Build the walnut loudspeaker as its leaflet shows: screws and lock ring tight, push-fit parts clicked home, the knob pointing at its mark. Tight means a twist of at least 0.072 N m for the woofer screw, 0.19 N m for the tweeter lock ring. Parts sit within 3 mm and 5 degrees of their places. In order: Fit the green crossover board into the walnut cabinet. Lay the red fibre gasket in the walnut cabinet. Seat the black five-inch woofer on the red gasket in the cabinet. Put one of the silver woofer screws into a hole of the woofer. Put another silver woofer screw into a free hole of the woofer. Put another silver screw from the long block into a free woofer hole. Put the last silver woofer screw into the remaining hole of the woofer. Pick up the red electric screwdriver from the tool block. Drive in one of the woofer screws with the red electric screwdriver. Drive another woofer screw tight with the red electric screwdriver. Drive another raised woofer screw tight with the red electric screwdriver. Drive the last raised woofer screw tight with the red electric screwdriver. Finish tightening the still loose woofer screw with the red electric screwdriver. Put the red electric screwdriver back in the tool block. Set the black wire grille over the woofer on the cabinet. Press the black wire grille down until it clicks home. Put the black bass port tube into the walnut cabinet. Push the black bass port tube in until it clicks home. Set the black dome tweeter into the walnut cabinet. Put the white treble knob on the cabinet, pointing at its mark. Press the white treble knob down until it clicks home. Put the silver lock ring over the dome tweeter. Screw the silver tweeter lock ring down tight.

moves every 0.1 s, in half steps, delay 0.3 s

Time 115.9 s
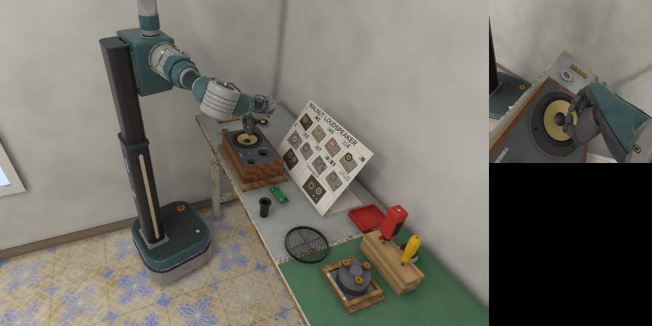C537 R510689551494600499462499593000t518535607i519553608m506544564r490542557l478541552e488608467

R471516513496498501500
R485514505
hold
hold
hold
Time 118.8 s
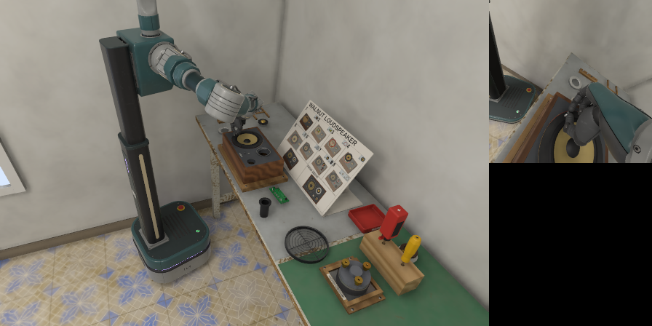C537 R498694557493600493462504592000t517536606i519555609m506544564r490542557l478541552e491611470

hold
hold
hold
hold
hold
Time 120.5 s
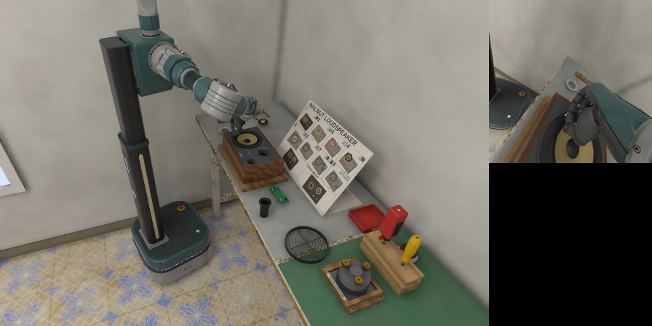C537 R498694556494600502462495593000t517536607i519554608m506544564r490542557l478541552e488608468

hold
R498500501
R498502501
R498504501
R496504501
R496502501
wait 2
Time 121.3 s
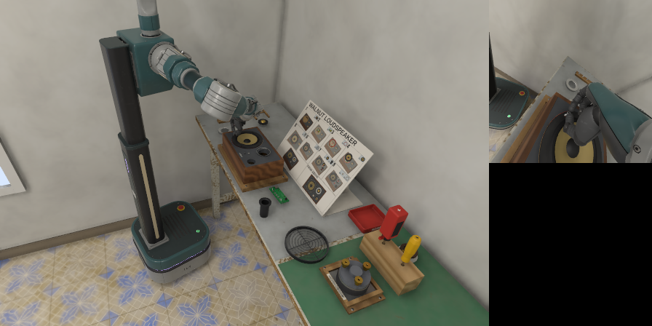C537 R498694556494600502462495593000t517536607i519554608m506544564r490542557l478541552e489608468

hold
R498502501
R498504501
hold
hold
hold
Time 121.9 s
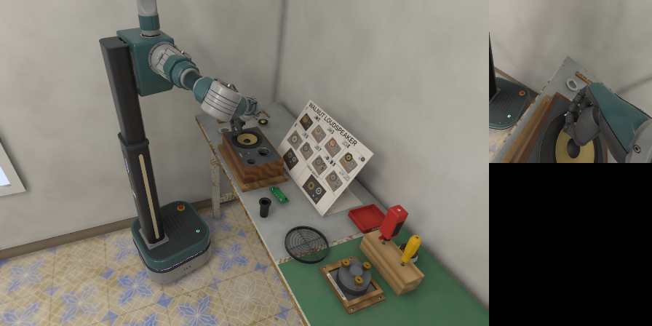C537 R498695556494600502462495593000t517536607i519554608m506544564r490542557l478541552e489609468

hold
hold
R496502501
hold
R496502501
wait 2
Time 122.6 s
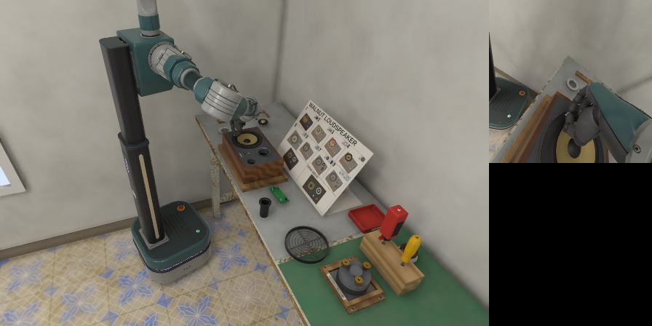C537 R498695556494600502462495593000t517536607i519554608m506544564r490542557l478541552e489609468

R498500501
hold
hold
hold
R496500501
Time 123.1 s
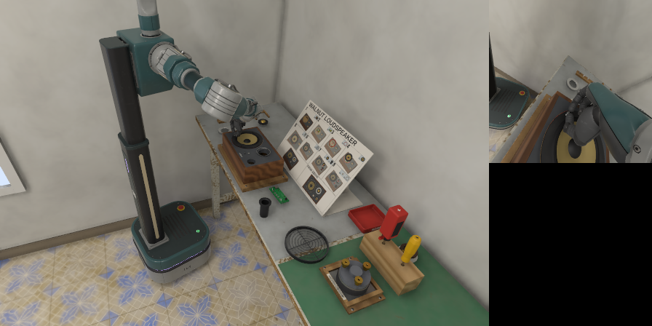C537 R498696556494600502462495593000t517536607i519554608m506544564r490542557l478541552e489609468

R496502501
hold
hold
hold
Rt501502499i501498499
Rt499500500i500499500
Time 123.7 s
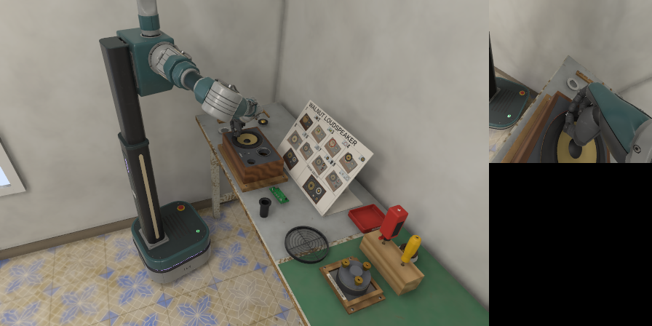C537 R498696556494600502462495593000t517536607i519554608m506544564r490542557l478541552e489609468

Rt500499500i500501500
Rt500498500i500502500
Rt500497500i499503500
Rt500493500i499509500m500499504r500500502l500498502
Rt500495500m500500506r500500504l501497503
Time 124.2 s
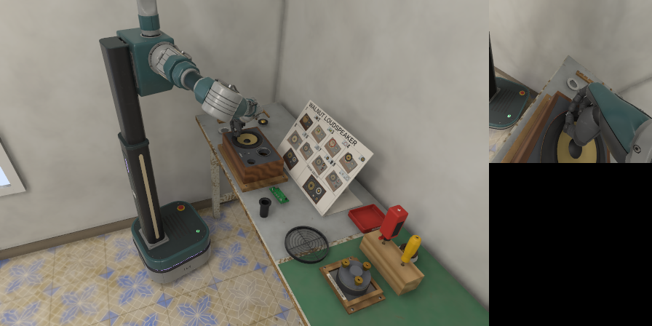C537 R498696556494600502462495593000t517535607i519554608m506544564r490542557l478541552e489609468

Rt500498500m500499507r500500504l500498505
Rm500500506r500498506
Rr500498504
Rr500498503l501500502
Rr500500502
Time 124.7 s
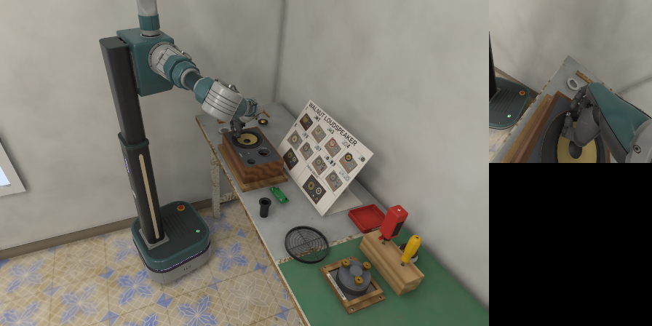C537 R498696556494600502462495593009t517529607i518563608m506544570r490542561l479539555e489609468

Rm500500501l501500502
Rr500500501
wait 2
R498488501
R498476501
R498466501
R497466503
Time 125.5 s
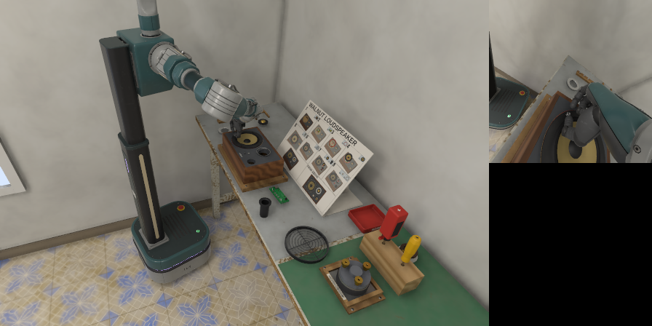C537 R498696556494600502462495593008t517530607i518564608m507543574r490540566l479539559e489609468

R497478503
hold
hold
hold
hold
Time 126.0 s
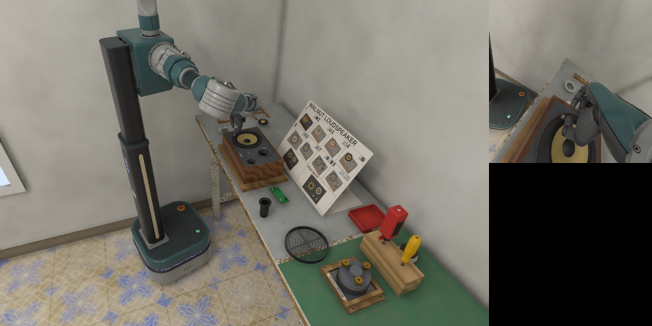C537 R498689556494600502462495593008t517530607i518564608m507543574r490540566l479539559e487607467

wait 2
R512500511491500493500t500495499i499505499
R526502518485500486500t499489500i498511499
R535504526482500485500t498488500i498512499
R534504524482500485500i499508500
R522502515488500489500t500496500
hold
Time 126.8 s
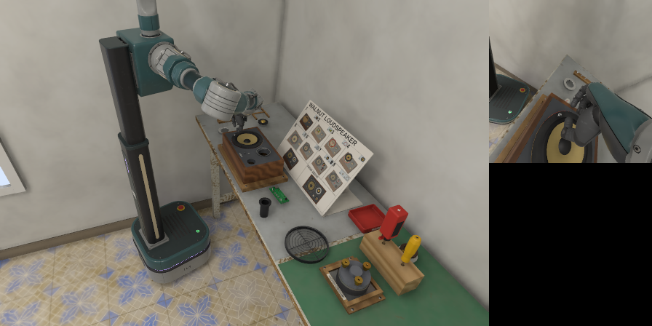C537 R501690558498600497462502593015t517526606i517568608m507543574r490540566l479539559e489609468

hold
hold
hold
hold
hold
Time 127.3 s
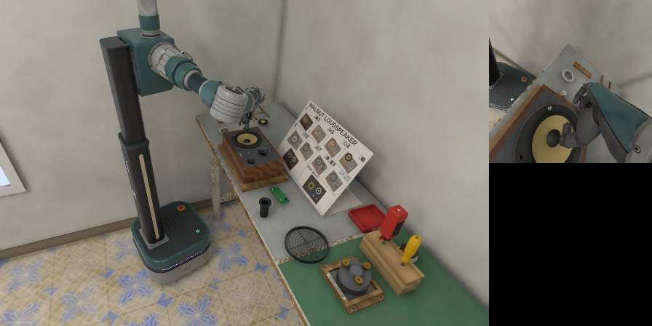C537 R506690560505599489463512592027t516517607i516576608m507543574r490540566l479539559e494613472

R497514499
R499528496
R499532496
R499526498
R501516497
R505506496
R506500494
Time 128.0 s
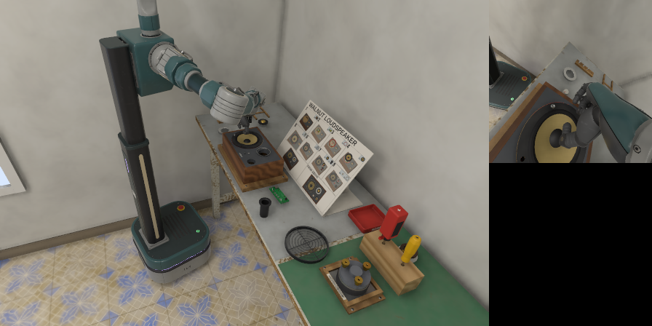C537 R506695560504599489463512592027t516517607i516576608m507543574r490540566l479539559e494614472

R506498494
R504498494
hold
R498500501
hold
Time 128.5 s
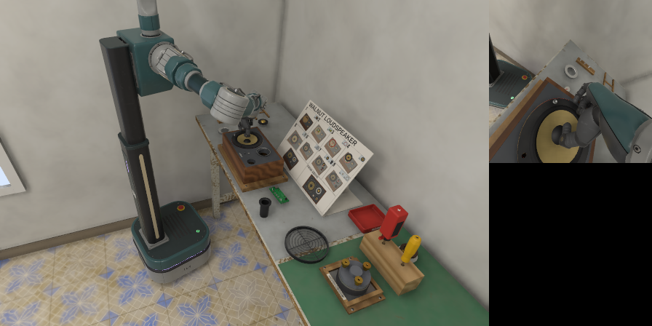C537 R508697559504599489463512592028t516517607i516578608m507543574r490540566l479539559e495615472

hold
hold
hold
R499488496
R502478489
R509478467505500502500
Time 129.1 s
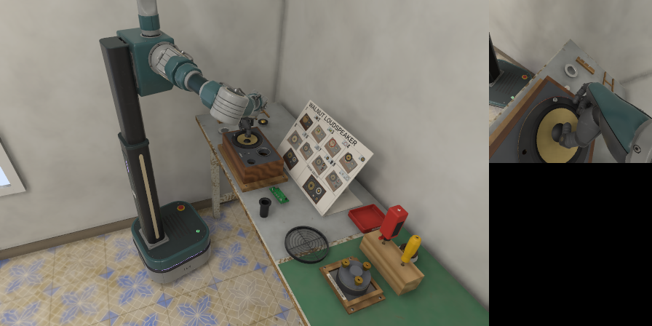C537 R509697558505599489463512592027t516517607i516576607m507543574r490540566l479539559e494614472

R515488446512500504500
R520498425517500507500e452460466
R520504419518500508500e456470473
R518506432517500507500
R514510450512500504500
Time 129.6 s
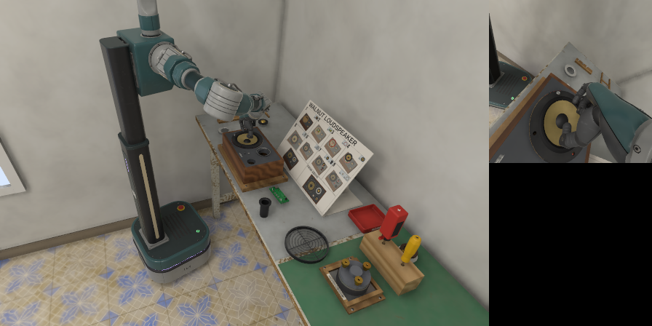C537 R511694550503600494462506592028t516517607i516576608m507543574r490540566l479539559e490609469

R506518475507500502500
R501522491
R499516504
R504504511
R505500513
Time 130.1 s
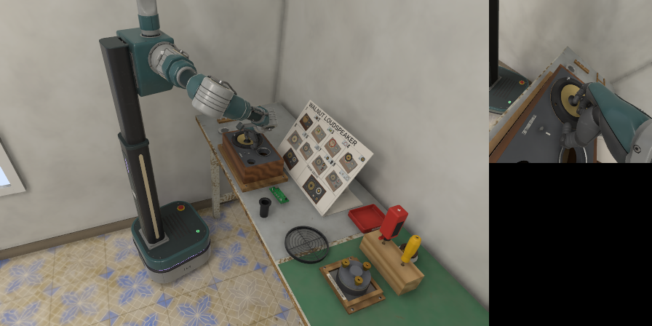C537 R515697537498600506463494593028t516517607i516576608m507543574r490540566l479539559e483604464

R505498513
R503498509
R500498506
Rt499501499
hold
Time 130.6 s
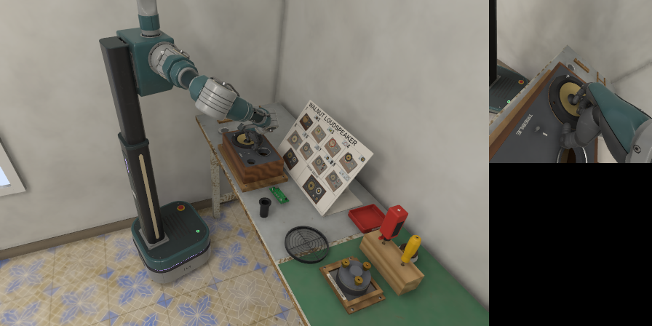C537 R516698539498600505463494593028t517516607i516576608m507543574r490540566l479539559e485606465

hold
Rt498502499
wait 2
R499492498
R499482498
R495472510497500499500
R485468529493500498500t501499500
R475470554490500495500
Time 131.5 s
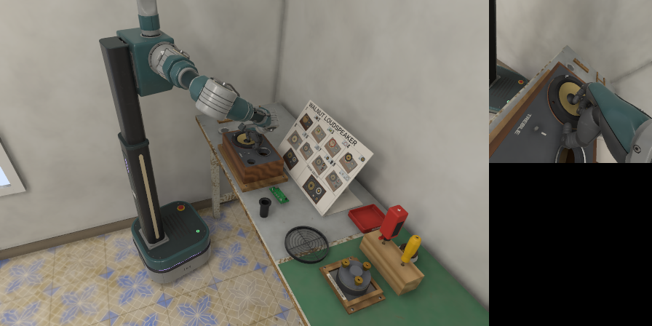C537 R517697539498600505463494593027t515518606i516576608m507543574r490540566l479539559e485606466

R467474573487500494500
R464478583485500495500
R464478579485500495500
R468482566487500494500
R474484552490500495500
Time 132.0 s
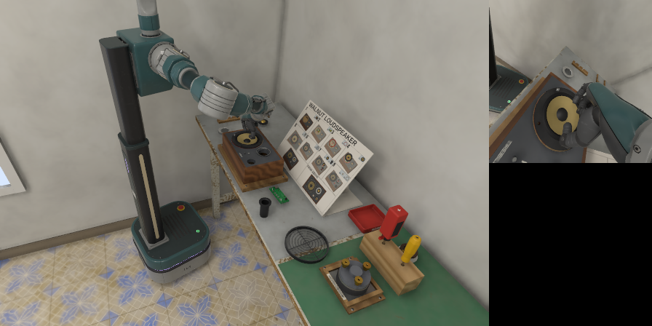C537 R512690550501600498462503593027t516518606i516576608m507543574r490540566l479539559e486606466

R484490531
hold
hold
hold
hold
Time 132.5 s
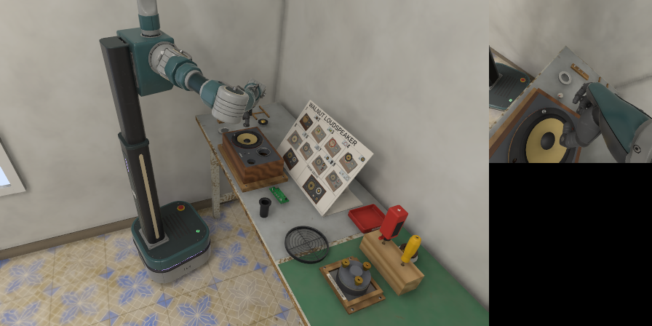C537 R506687563505599489463512592027t516518606i516576608m507543574r490540566l479539559e495614473

hold
hold
R493500522t501505500i501494500
R490500544503500501500t501511500i501489500
R485500571505500502500t501511500i501488500
R484498586507500502500t501508500i501495500
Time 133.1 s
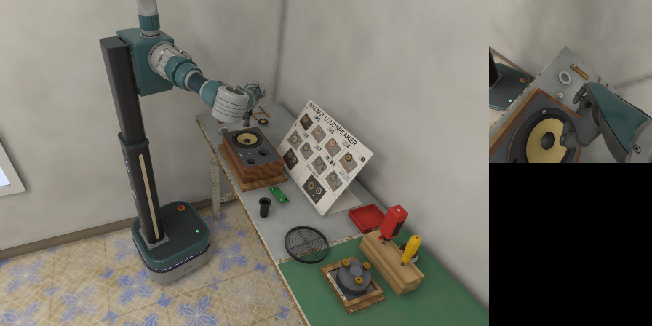C537 R506687563505599489463512592027t516518606i516576608m507543574r490540566l479539559e495614472

R481498600507500502500t500500501e554542568
R479498609507500502500t500496499i501497499m500500498r500500498l500501499
R476498612507498502500t500495500i500498500m499500500r500500499l500500501
R476500612507498502500t501503499r500500501l500500501
R476500612507500502500t500504500m500500501r500500501
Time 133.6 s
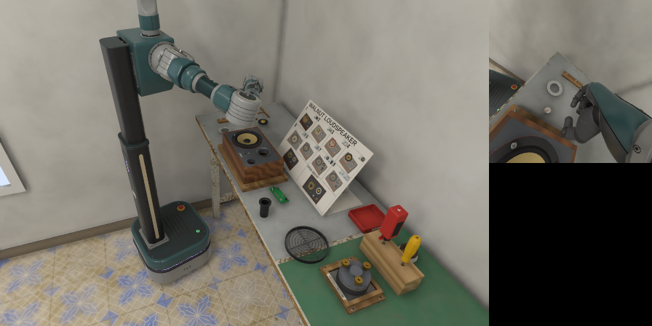C537 R503687583503600493462507592011t517528607i518566608m507543574r490540566l479539559e505623484

R478502612507500502500
R478512610507500502500t500500499i500498500l500500499
R478528605509500501500t500502499i500496498m500500497r500500497l501500498
R481554590510500503500t500499500i500499500m500501500r500500499l501500500e503542575
R485576571510498503500t500501501i500501500m500500501r500500501l500500501
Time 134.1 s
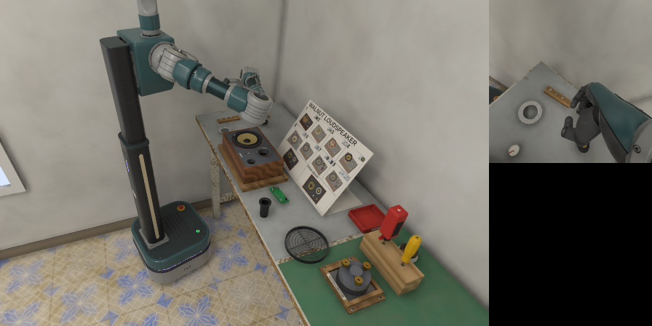C537 R498687612500600499461501592009t517529606i518564608m506543574r490540566l479539560e517635508

R490590550510498503500l500500501
R491590535507500502500r500500501
R493576522506500500500
R493558515504500501500
R496532508
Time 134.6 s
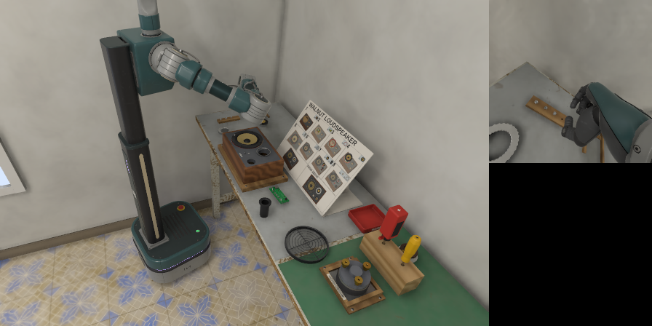C537 R495704632497600506461494592008t517530606i518563608m506543574r490540566l479539560e517646527

R499512503
hold
hold
hold
hold
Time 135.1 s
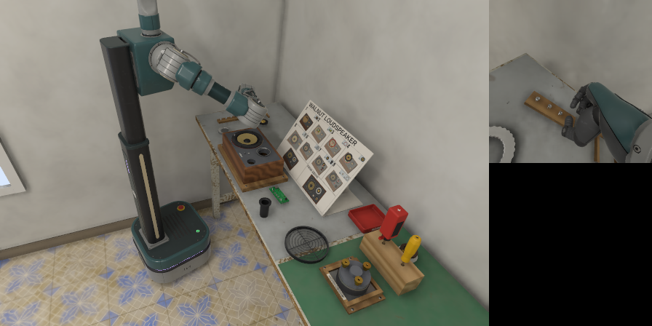C537 R494714635497600508461492592008t517530606i518563608m506543574r490540566l479539560e514653530

hold
R489506498
R482514496
R480518497
R487514498
R491514499
R496514499
hold
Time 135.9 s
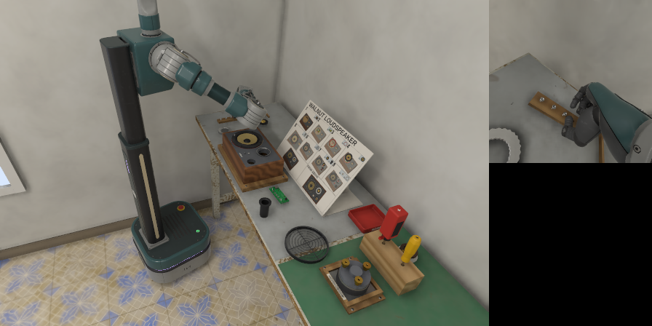C537 R492716634497600508461491592008t517530606i518563608m506543574r490540566l479539560e514654530

hold
R496500501
hold
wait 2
Rt500505500i500495500
hold
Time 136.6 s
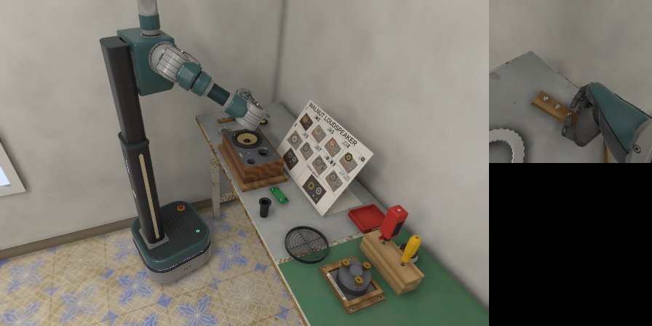C537 R492719634497600508461492592008t517530606i518563608m506543574r490540566l479539560e513655530

hold
Rt500502500i500495500
Rt500501500i500495500
Rt500501500
Rt500502500i501495500
Rt500499500i500499500
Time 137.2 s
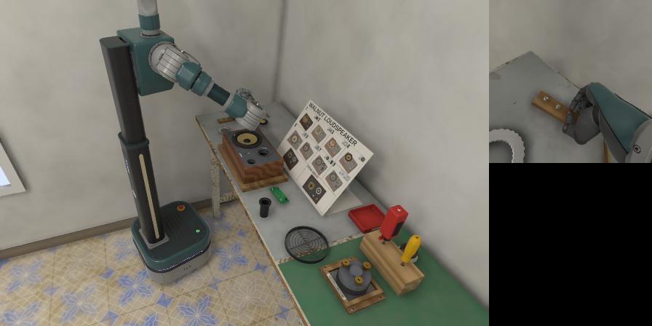C537 R492719634497600508461492592000t517535607i518557608m506543574r490540566l479539560e513655530

Rt501501498i501497498m500500499r500500499l500500499
Rt501503497i501497497m500500497r500500497l501500497
hold
Rt500505498i500496498m500500497r500500497
Rm500500497r500500497l500500497
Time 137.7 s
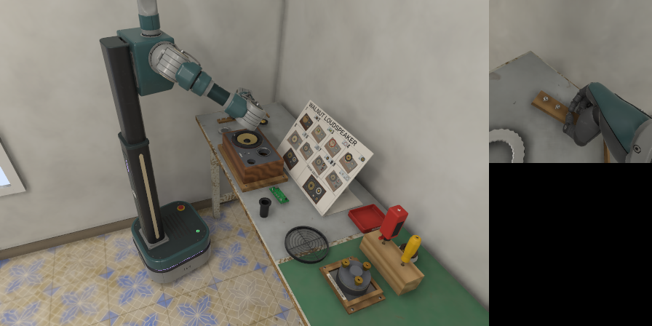C537 R492719634497600508461492592000t518535606i519554608m506543574r490540566l479539559e513655530

Rm500500497
Rm500500497r500500497
R498498501m500500497r500500497l500501498
R498490501
R497482499m500500497r500501498
R497476499
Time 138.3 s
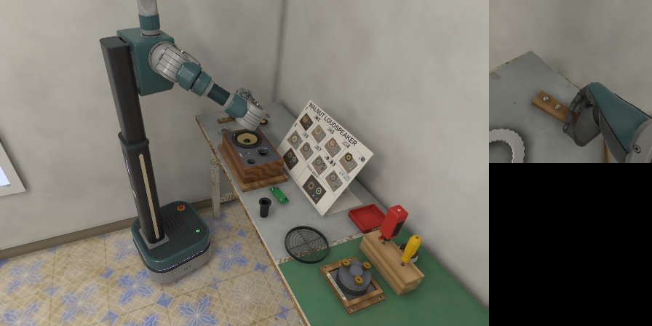C537 R492719634497600508461492592000t518535606i519554608m507543569r490540561l479539555e513655530

R497474499m500501498r500501499l500501499
R500462494
R504448486r499501499
R507428478e517460471
R510416469e517454464
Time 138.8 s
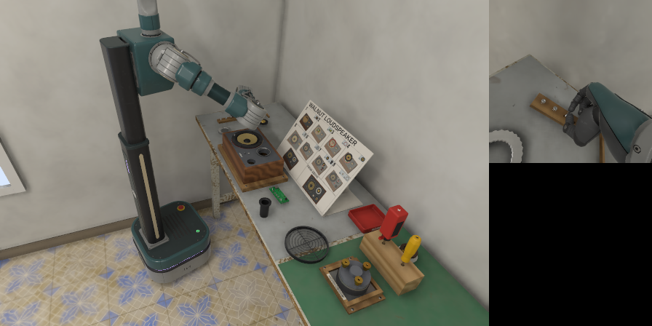C537 R491715634497600508461491592000t518535606i519554608m507544565r490541558l479540553e514654530

R514410457e514448450
R520414444500500500500e508450438
R525430427e500448422
R531448415
R533470403
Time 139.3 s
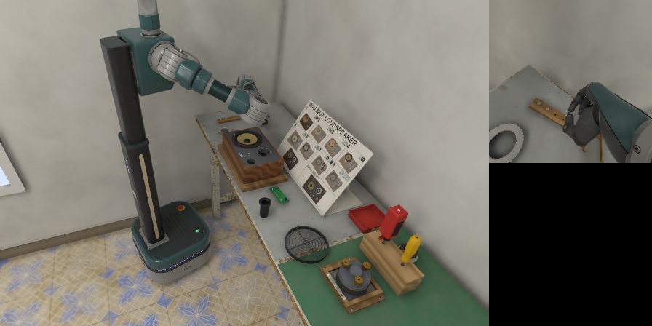C537 R494697627497600508461491592000t518535606i519554608m507544564r490542557l478541552e517644522

R537486400
R538496397498502501500
R538500399
R537500400
R537500400500500500500
